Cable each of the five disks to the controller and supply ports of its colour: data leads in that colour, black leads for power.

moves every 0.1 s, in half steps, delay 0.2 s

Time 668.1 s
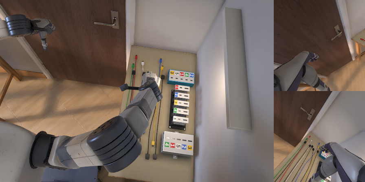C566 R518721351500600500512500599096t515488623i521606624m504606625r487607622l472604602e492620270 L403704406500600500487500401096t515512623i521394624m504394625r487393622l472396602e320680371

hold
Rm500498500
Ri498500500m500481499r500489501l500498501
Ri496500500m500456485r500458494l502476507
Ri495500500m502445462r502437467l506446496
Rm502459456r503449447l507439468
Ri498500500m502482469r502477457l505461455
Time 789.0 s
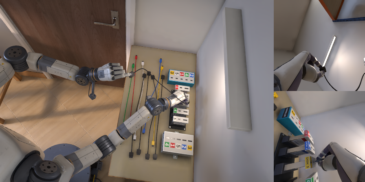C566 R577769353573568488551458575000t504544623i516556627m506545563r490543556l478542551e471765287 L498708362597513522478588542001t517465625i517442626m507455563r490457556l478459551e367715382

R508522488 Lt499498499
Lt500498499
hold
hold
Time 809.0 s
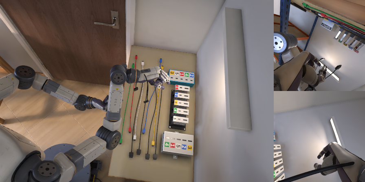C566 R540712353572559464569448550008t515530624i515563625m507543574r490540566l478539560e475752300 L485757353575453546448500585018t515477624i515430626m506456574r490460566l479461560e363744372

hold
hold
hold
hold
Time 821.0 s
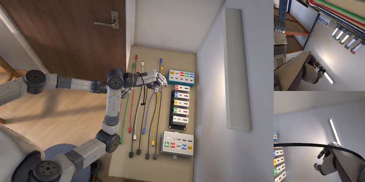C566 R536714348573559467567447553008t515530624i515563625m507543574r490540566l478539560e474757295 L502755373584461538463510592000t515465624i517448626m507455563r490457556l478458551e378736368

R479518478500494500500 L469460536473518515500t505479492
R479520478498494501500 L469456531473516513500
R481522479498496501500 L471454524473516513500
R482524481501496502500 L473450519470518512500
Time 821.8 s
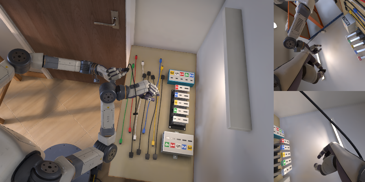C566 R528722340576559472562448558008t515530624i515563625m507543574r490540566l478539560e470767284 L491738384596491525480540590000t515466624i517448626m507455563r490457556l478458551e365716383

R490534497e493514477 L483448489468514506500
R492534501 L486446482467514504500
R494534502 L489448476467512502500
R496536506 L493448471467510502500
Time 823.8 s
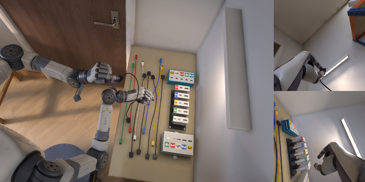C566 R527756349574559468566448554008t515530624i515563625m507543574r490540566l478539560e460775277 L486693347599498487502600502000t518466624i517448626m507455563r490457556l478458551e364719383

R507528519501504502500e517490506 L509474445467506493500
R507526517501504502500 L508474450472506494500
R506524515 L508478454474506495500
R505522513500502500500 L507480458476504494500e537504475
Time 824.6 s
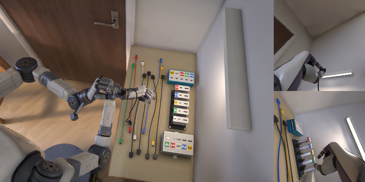C566 R529766355572559464568448551008t515530624i515563625m507543574r490540566l478539560e463772281 L489683327597485482508593465000t518465624i517448626m507455563r490457556l478458551e379724373

R502506506 L503494486493500498500
L502496493
L500498496
Lt501479492
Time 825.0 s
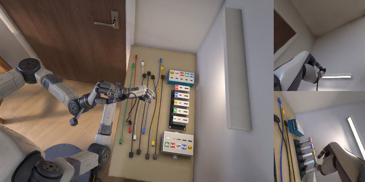C566 R530768356572559464569448550008t515530624i515563625m507543574r490540566l478539560e463772282 L490682323597483483509590458000t518465624i517448626m507455563r490457556l478458551e381724371

hold
hold
hold
hold
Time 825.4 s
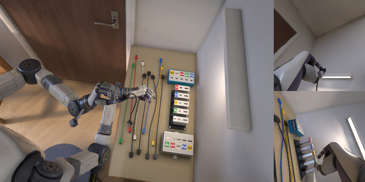C566 R530768356572559464569448551008t515530624i515563625m507543574r490540566l478539560e463772282 L490681323597483483509590458000t518465624i517448626m507455563r490457556l478458551e382724371

hold
hold
hold
hold
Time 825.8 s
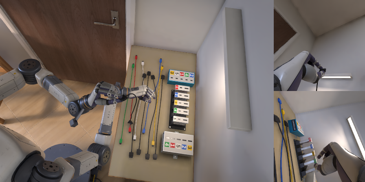C566 R530768356572559464569448551008t515530624i515563625m507543574r490540566l478539560e463772282 L490681323597483483509590458000t517465624i517448626m507455563r490457556l478458551e382724371

Rt500499500i500502501m500500501 Lt500479492
Rt499492502i500511502m499501508
Rt499479502i503525502m498512532
Rt500465500i506532500m497540547
Rt501469498i507529497m499552540
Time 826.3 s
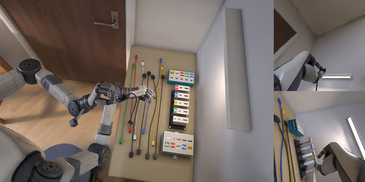C566 R530768356572559464569448551016t515526626i515570627m506543579r490540566l478539560e463772282 L490681323597483483509590458000t517465624i517448626m507455563r490457556l478458551e382724371

Rt501478496i506518496m502550518
Rm503526503
Rm502513499
hold
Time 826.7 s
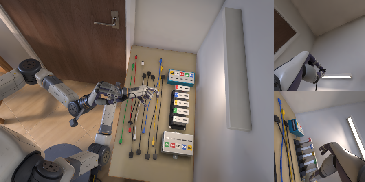C566 R530768356572559464569448551095t515491624i523603625m505598626r490540566l478539560e463772282 L490681323597483483509590458000t516465624i517447626m507455563r490457556l478458551e382724371

Ri500501500m500503500
hold
Ri500500501
hold
hold
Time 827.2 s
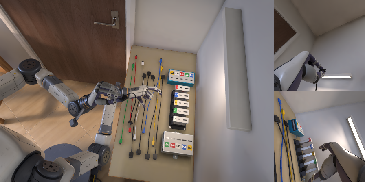C566 R530768356572559464569448551096t515488623i524606624m507606625r490540566l478539560e463772282 L490681323597483483509590458000t516465624i517447626m507455563r490457556l478458551e382724371

hold
hold
Ri500502499
hold
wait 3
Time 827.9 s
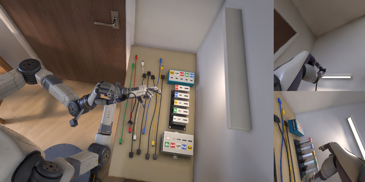C566 R530768356572559464569448551096t515488623i523602626m507606625r490540566l478539560e463772282 L490681323597483483509590458000t516465624i517447626m507455563r490457556l478458551e382724371

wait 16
R492510501492498497500t500513502i500494500m500492500
R482520503483494494500t500517502i500491500m500488500
R471532503469488493500t500515501i500491500m500488500
R465538503462486491500t499510500i501491499m500488500
R458544501458482491500t499510499i500490499m500488500
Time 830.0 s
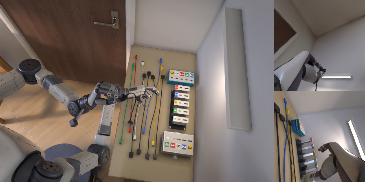C566 R527771357575553461565452559076t516503625i523593626m506595625r490540566l478539560e462773281 L490681323597483483509590458000t516465624i517447626m507455563r490457556l478458551e382724371

R453546501457480493500t500513500i500490500m500488500
R449546496455480496500t500512500i500488500m500488500
R444546494454478498500t500510500i500488500m500488500
R437542486457478506500t500504500i500492500m500492500
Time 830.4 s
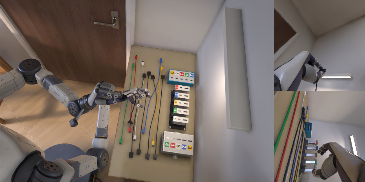C566 R518780357583536457554470579049t515517625i524580626m506581625r490540566l478539560e460775276 L490681323597483483509590458000t516465624i517447626m507455563r490457556l478458551e382724371

R432536479463478514500t500503499i500498499m500498499l500500499
R432520469477484528500t500502500i500496500m500496500l501500500
R437508460492490540500t500501500i500499500m500498500e481514462
R449492458507498546500t501506499i500496500m500496499r500500498l500500499
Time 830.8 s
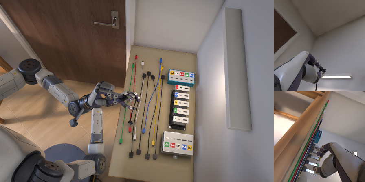C566 R505787353586534461543496590035t515522624i524572625m506573625r490540566l479539559e456779268 L490681323597483483509590458000t516465624i517447626m507455563r490457556l478458551e381724371

R461482460516504545500t500502500i500499500m500499500r500500501l499500500
R474476465519508542500t500507499i500497500m500497500r500500499l500500499
R482478470519510538500t500501500i500499500m500500501r500500501l501500500e496502489
R489482478515508528500t500507498i500496499m500496499r500500498l501500499e512498491
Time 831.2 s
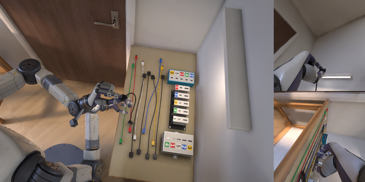C566 R496785345571562465543501590028t515526624i524569625m506570625r490540566l478539559e452781263 L490681323597483483509590458000t516465624i517447626m507455563r490457556l478458551e381724371

R493486483511506517500t500496501i500501500m500501500r500500501l500500501e516496492
R497492493505504509500m500501500e509498496
hold
hold
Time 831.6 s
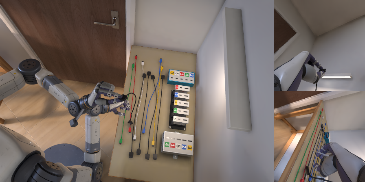C566 R493783342559574468547500588027t515526624i524569625m506569625r490540566l479539559e454780261 L490681323597483483509590458000t516465624i517447626m507455563r490457556l478458551e381724371

R500500500500500500500
hold
hold
hold
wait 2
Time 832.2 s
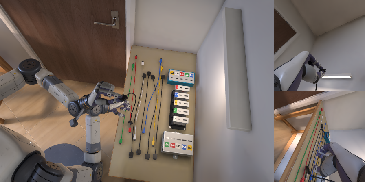C566 R493783342559574468547500588030t515524625i524569625m506569625r490540566l478539560e454780262 L490681323597483483509590458000t516465624i517447626m507455563r490457556l478458551e381724371

hold
L508494503
L514488508
L516486509
L514488508
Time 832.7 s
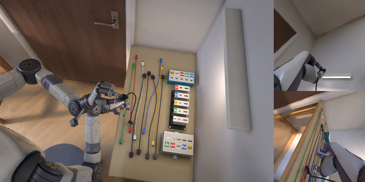C566 R493783342559574468547500588030t515524625i524569625m506569625r490540566l478539560e454780262 L491680324597483483509590458000t516465624i517447626m507455563r490457556l478458551e382723370

L508492503
hold
L500500500
hold
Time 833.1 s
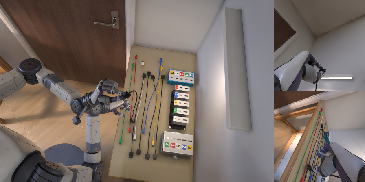C566 R493783342559574468547500588030t515524625i524569625m506569625r490540566l478539560e454780262 L493679325597483483509590458000t516465624i517447626m507455563r490457556l478458551e383722370

hold
hold
hold
hold
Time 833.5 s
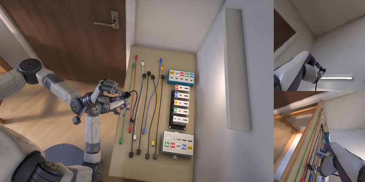C566 R493783342559574468547500588030t515524625i524569625m506569625r490540566l478539560e454780262 L493679325597483483509590458000t516465624i517447626m507455563r490457556l478458551e383722370

hold
hold
hold
hold
